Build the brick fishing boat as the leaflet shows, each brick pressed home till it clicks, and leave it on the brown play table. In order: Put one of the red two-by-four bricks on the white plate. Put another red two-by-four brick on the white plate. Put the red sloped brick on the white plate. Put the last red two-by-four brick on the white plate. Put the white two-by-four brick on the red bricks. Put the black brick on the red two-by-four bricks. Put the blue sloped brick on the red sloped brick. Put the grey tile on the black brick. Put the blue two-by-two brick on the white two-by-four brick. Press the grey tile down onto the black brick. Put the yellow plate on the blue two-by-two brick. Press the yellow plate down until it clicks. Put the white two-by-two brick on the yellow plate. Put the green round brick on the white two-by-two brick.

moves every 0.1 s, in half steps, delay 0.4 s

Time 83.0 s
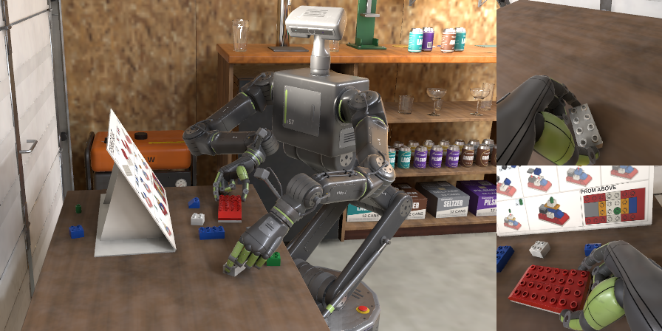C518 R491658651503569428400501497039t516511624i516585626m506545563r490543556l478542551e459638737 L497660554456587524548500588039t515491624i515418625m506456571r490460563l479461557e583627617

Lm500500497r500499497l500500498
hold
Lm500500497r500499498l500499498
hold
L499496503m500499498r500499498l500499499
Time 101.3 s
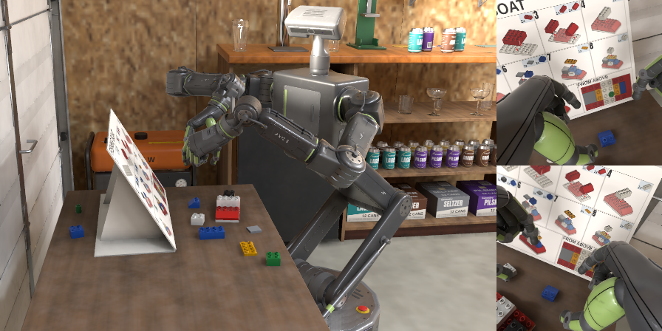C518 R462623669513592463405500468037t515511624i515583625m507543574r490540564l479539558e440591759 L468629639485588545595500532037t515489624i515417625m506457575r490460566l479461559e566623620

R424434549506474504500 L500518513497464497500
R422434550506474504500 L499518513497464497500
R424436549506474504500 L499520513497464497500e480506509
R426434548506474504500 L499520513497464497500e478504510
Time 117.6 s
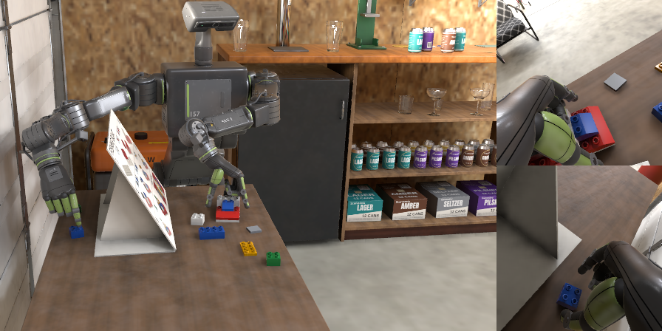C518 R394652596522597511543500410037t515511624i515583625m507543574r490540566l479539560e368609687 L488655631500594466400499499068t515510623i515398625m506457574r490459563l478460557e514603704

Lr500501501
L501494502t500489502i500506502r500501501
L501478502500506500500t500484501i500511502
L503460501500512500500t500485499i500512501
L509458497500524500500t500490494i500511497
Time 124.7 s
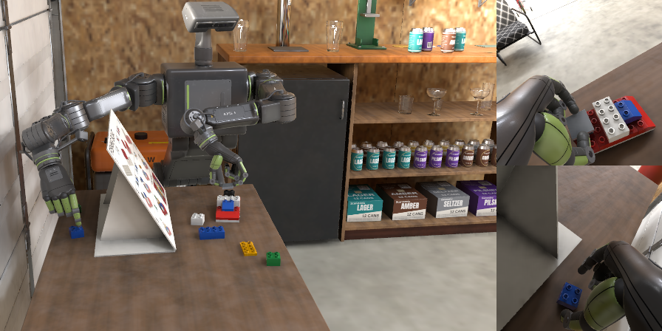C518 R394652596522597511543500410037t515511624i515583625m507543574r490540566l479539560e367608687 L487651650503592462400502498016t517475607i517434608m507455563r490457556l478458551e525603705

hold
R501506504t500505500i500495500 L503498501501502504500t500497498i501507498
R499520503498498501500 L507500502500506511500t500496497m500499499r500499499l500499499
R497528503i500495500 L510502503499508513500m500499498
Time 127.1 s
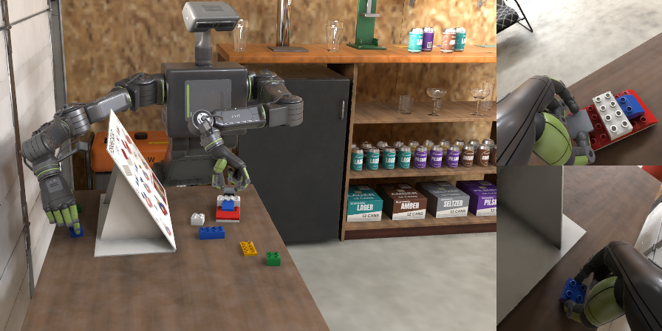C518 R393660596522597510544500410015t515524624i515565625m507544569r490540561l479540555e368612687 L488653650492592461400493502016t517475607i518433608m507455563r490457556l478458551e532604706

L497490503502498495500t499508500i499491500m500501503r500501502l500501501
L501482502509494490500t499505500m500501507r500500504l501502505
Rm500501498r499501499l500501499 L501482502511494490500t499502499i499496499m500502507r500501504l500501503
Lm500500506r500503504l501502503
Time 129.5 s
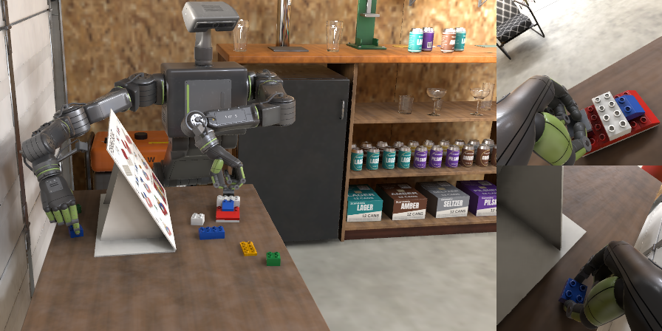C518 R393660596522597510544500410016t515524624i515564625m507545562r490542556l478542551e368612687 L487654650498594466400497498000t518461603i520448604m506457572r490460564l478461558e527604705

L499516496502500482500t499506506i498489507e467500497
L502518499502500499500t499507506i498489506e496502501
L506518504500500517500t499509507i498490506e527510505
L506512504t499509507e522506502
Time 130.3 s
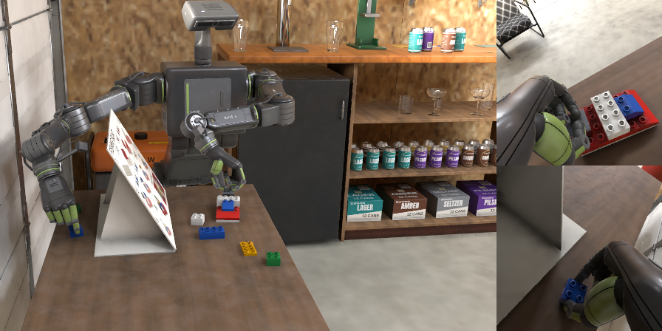C518 R394660596522597510544500410016t515524624i515564625m507545562r490542556l478542551e368612687 L488653649498594466400497497000t518462606i519442606m506456574r490460566l479461560e527604705

L501452504t501496497i501506497
L501466504t501491494i502511493m500500498r500500498l500500498
Lt501496496i502508495m500500501r499500500l500500499
Lt501496497i501506497m500500499r500500499l500500499
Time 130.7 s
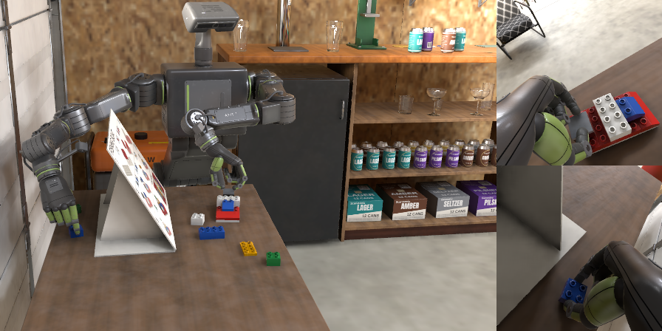C518 R394660596522597510544500410016t516524624i515564625m507545562r490542556l478542551e368612687 L487649650499594467400498497011t516471610i517434613m506456574r490460566l479461560e526601705

Lt501494497i501507497m500500497r500500497l500499498
Lt501492496i501508496m500500498r500500498l501500498
Lt501498502i500501504m500500498r500500498l501500498
Lt501514516i496482518m500500501
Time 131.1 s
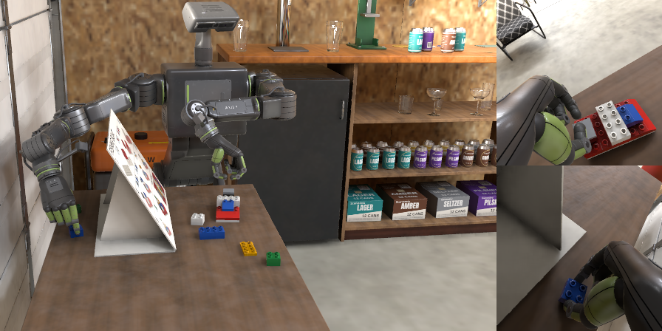C518 R393660596522597510544500410016t516524624i515564625m507545562r490542556l478542551e368612687 L488645650499594467400498497000t518464605i519444607m506457573r490460565l478461558e526599705

Lt494534521i494459520m500500502r500500501l500500501
Lt496543516i496452511r500500502
Lt499535505i500467501m500500503l500500502
Lt501520498r500500502l500500502
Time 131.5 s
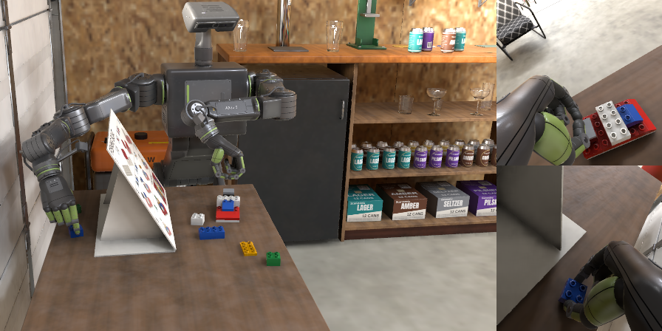C518 R393660596522597510544500410016t516524624i515564625m507545562r490542556l478542551e368612687 L488645650499594467400498497000t519463609i518444613m506457571r490460563l479461556e526599705

Lt500510498i501496499r500500502
hold
hold
R501472504e504500499 L524494506t500491501i500505501e518490502
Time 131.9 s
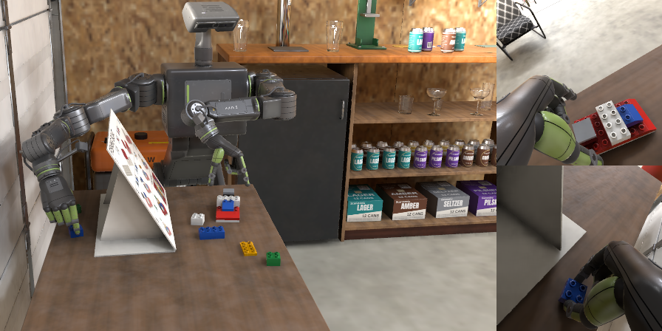C518 R393660596522597510544500410016t516524624i515564625m507545562r490542556l478542551e368612687 L487645650499594467400498497066t516507625i515396624m506457574r490460565l479461558e526599705

R501444504e496476500 L548492510t500489501i500511501e543476506
R502416506500502500500t500521495r500501500 L575488513t500485501i500513501e563458515
R501398508 L591486516t500488500i500513500e575454524
R500392513 L598484517t500495500i500503500e579464530
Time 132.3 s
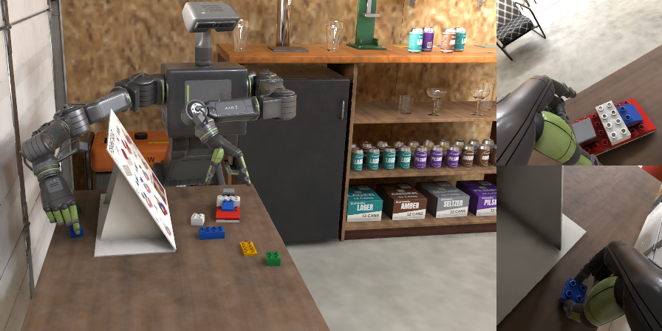C518 R393658596522597510544500410016t516524624i515564625m507545562r490542556l478542551e368612687 L489645650500594467400499497068t515510624i515396624m506457575r490460566l478461559e528598705

R502394518 L600488517502500499500t500488500i500513500m500500498r500500499e577470536
R501392521500502500500 L600486517t500495500i500506500m500499500r500499500e572466540
R502392523t502520494 L598484517t501486499i501514499m500500499r500500499l501500499e569474543
R505394526 L589486516t500501500i500499500m500500501r500500501l501500500e562488541
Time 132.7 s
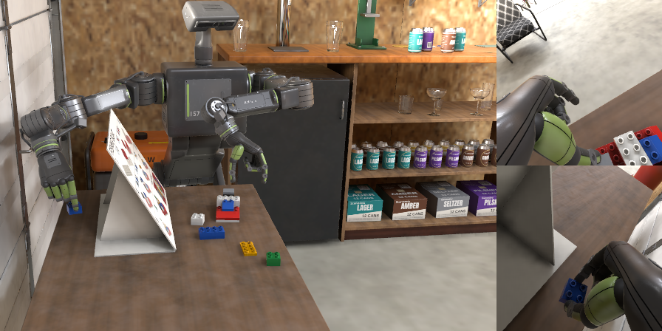C518 R394636598522597510543500410016t514524624i515565625m507545562r490543556l478542551e366603687 L510643653499594466400498497045t515494624i515411625m506457575r490460566l478461559e544590710

R508394529 L580488513e552494538
R514396531 L561490509e539496530
R519400534500502500500 L544492509e528496524
R530404540 L525496506
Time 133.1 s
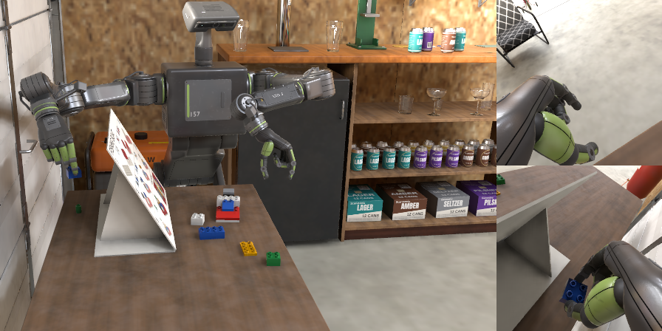C518 R394616602522597510542500409016t514524624i515565625m507545562r490543556l478542551e364594688 L527640656500594467400499498029t516484624i516422625m506457574r490460566l479461559e560585719

R543414546 L510498503
R560432553
R576452555
R587470556t503520495
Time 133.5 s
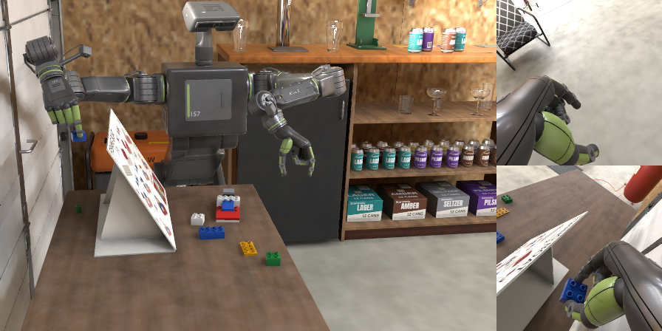C518 R399592610522597509541499409016t514524624i515565625m507545562r490543556l478542551e365585689 L538639657500594467400499498037t515489625i515417625m506457574r490460566l479461559e566584725

R591478552
R585474541502502499500e517482494
R572468529e524474491
R549484518500500500500e520488491
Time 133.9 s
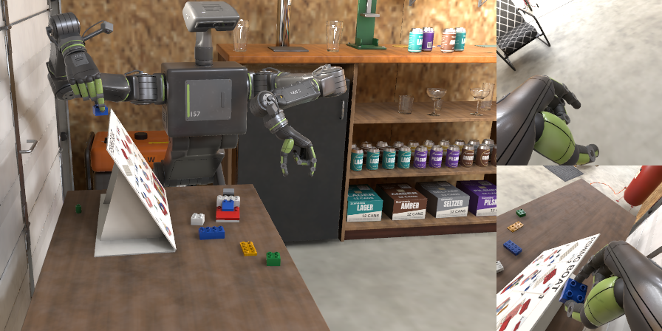C518 R413584620522597509541499409016t514524624i515565625m507545562r490543556l478542551e365583690 L538639657500594467400499498037t515489625i515417625m506457574r490460566l479461559e566584725

R529508509
R510512503
hold
hold
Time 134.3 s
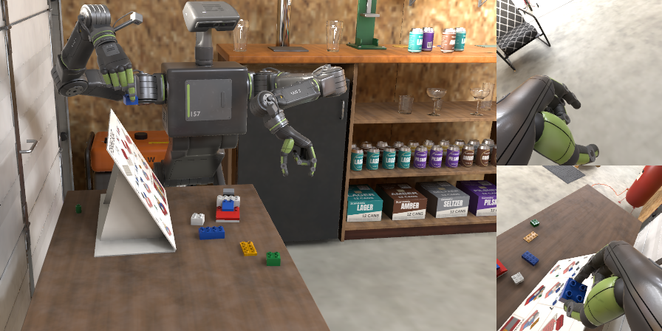C518 R428579626522597510541500409016t515524624i515565625m507545562r490543556l478542551e369579688 L538639657500594467400499497037t515489625i515417625m506457574r490460566l479461559e566584725

R501498502
hold
hold
R501498502
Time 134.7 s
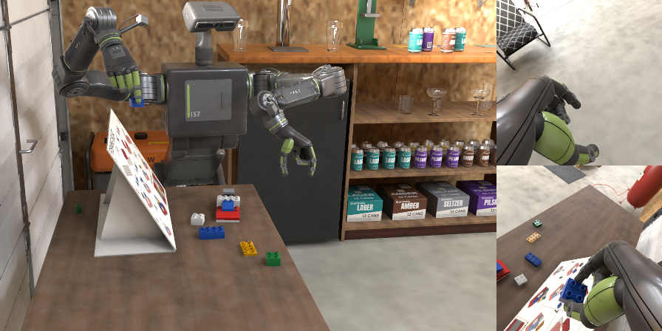C518 R429581626522597510541500409016t515524624i515565625m507545562r490543556l478542551e368581688 L538639657500594467400499498037t515489625i515417625m506457574r490460566l479461559e566584725

hold
R501498502
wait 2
B501503498
B502513492
B504526484
B506539476
B508550470
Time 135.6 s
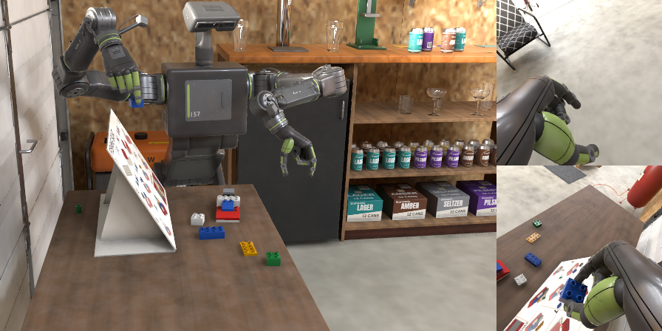C518 R429581626522597510541500409016t515524624i515565625m507545562r490543556l478542551e369581688 L537639657500594467400499498037t515489625i515417625m506457574r490460566l479461559e567584724

B509557466
B510561463
B510561463
B510559464
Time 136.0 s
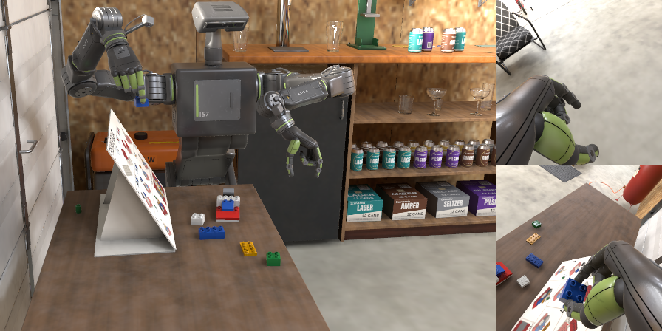C518 R435581630522597508535500406016t515524624i515565625m507545562r490543556l478542551e379580696 L545639654498594467400499504037t515489625i515417625m506457574r490460566l479461559e579584720

B509552468
B507543474
B505532481
B503518488
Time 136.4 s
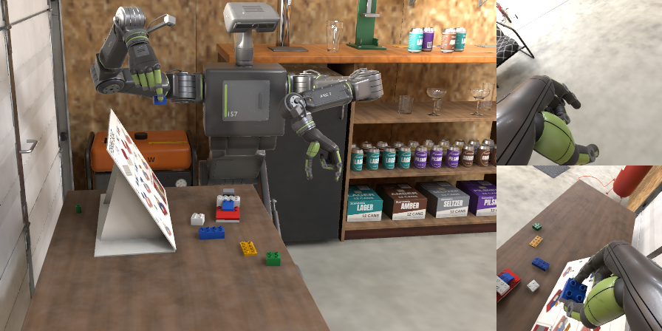C518 R445581636523597506524500403016t515524624i515565625m507545562r490543556l478542551e396581708 L557639647494594467401499515037t515489625i515417625m506457574r490460566l479461559e597584709

B503508494
B507509493
B515520486
B523533477
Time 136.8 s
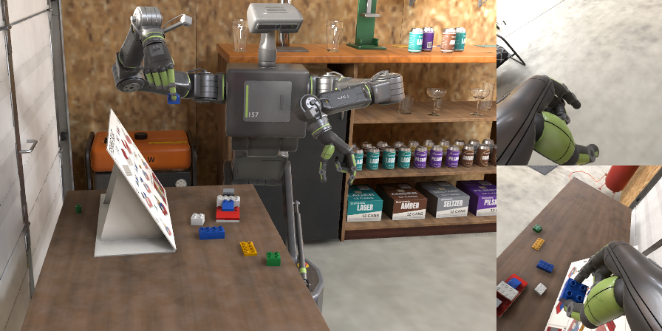C518 R452581638523597504518500402016t515524624i515565625m507545562r490543556l478542551e406581714 L565639643491594468402498521037t515489625i515417625m506457574r490460566l479461559e607584702

B530543471
B534548468
B535548467
B532544469
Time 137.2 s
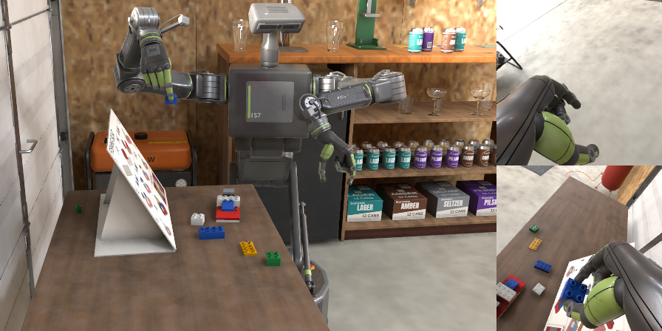C518 R452581636524597503514500401016t515524624i515565625m507545562r490543556l478542551e412581712 L565638636491594468403500525037t515489625i515417625m506457574r490460566l479461559e612584693

B527536473
B519526480
B510514489
hold
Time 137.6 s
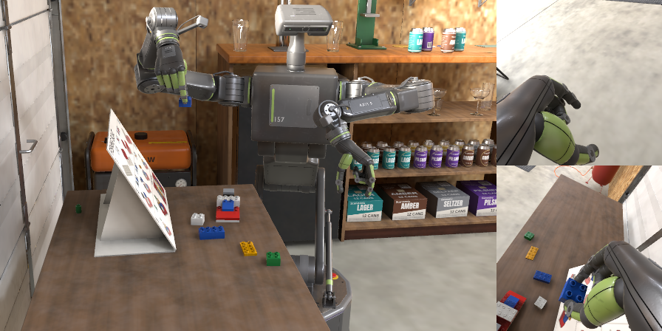C518 R461582627524597501504500400016t515524624i515565625m507545562r490543556l478542551e427581708 L573639615487594469406499535037t515489625i515417625m506457574r490460566l479461559e624584670

hold
hold
hold
hold
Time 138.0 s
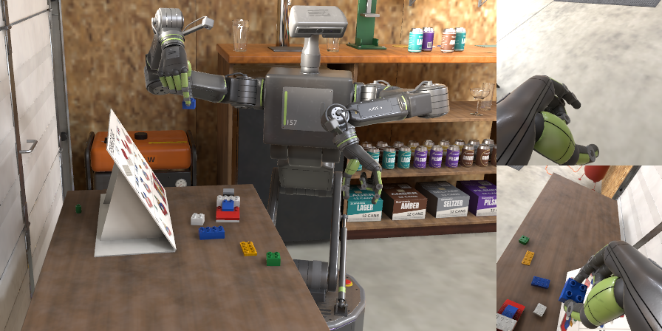C518 R463581625524597500501500400016t515524624i515565625m507545562r490543556l478542551e431581707 L574639610486594470407499538037t515489625i515417625m506457574r490460566l479461559e627584661

hold
hold
hold
R511522507
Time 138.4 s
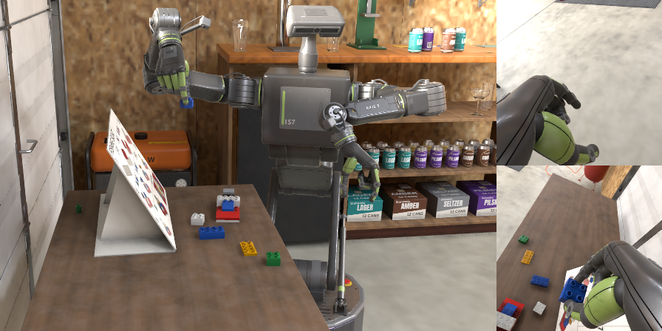C518 R462581626524597500501500400016t515524624i515565625m507545562r490543556l478542551e431581707 L573639611486594470407499538037t515489625i515417625m506457574r490460566l479461559e627584661

R523548511
R535574515
R541588519
R544596522
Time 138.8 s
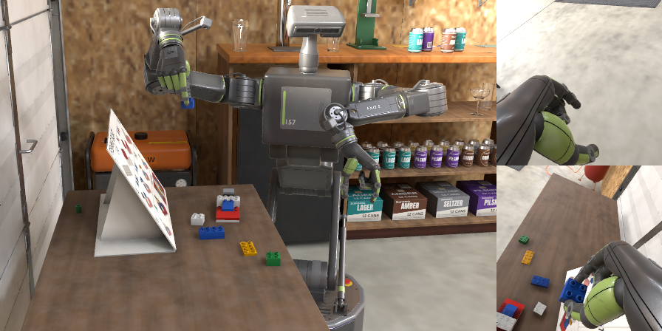C518 R463583626524597500501500400016t515524624i515565625m507545562r490543556l478542551e431582708 L574639611486594470407499538037t515489625i515417625m506457574r490460566l479461559e627584661

R544598522
R546598521e484532525
R546598521
R544598522
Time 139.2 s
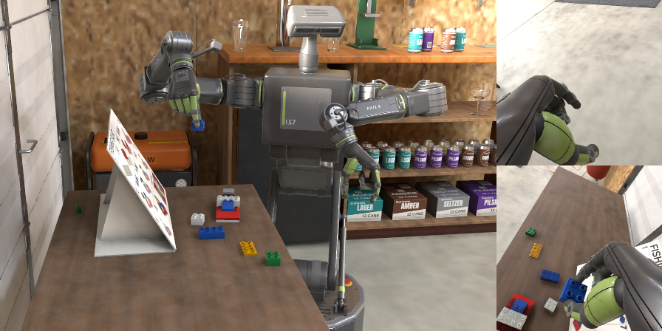C518 R472604630524597500501500400016t515524624i515565625m507545562r490543556l478542551e426591713 L574639610486594470407499538037t515489625i515417625m506457574r490460566l479461559e627584661

R544598520
R541590519
R537582518
R526564514
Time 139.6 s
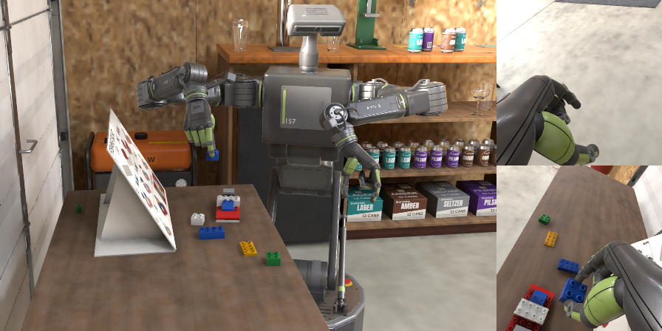C518 R480624634524597500501500400016t515524624i515565625m507545562r490543556l478542551e423599717 L574639611486594470407499538037t515489625i515417625m506457574r490460566l479461559e627584661

R515546507
R508524504
R503506503
R503498501
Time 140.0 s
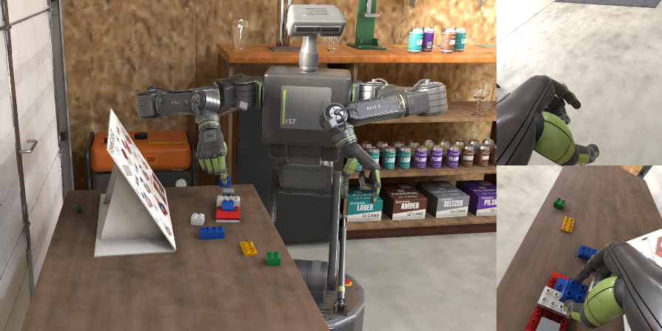C518 R488643638524597501501500400016t515524624i515565625m507545562r490543556l478542551e423605718 L574639611486594470407499538037t515489625i515417625m506457574r490460566l479461559e627584661

hold
Rt502519494i503482494
R503500501499500503500t502518495i503484495
R503504503t501517495
R506506504499498503500t501516496i502485496
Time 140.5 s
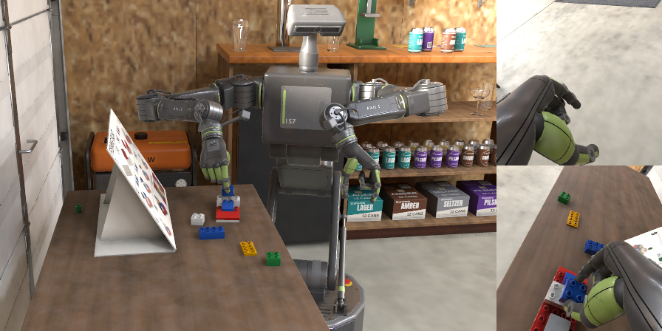C518 R488645638525597501501500400016t515524624i515565625m507545562r490543556l478542551e423607718 L574639611486594470407499538037t515489625i515417625m506457574r490460566l479461559e627584661

R503506503499498503500
R503504501i502486496
R503504501t501515497
R503502501
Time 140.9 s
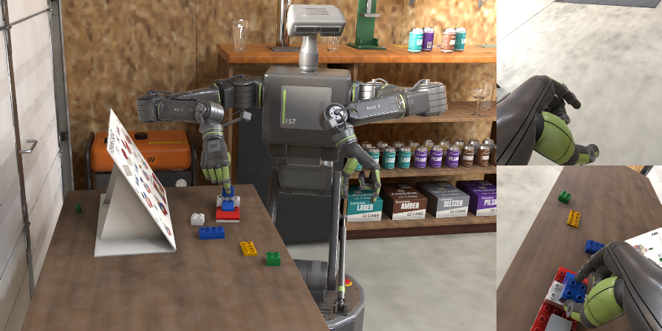C518 R489646638523597500502500400016t515524624i515565626m507545562r490543556l478542551e423607718 L574639611486594470407499538037t515489625i515417625m506457574r490460566l479461559e627584661

R503500503
R501500504
R499500503
R500502500
